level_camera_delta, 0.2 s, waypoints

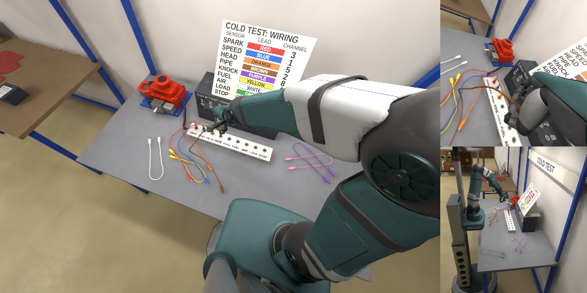R -4 567 389, -8 99 -9, -28 6 96, 2, tips 17 35 105, 20 57 108, 7 46 63. Base. Head 21 61. Camera 840, 0 88 48, 100 0 0

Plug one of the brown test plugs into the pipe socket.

R492525522508521520498t502514493i502485489m500500500 B500500500
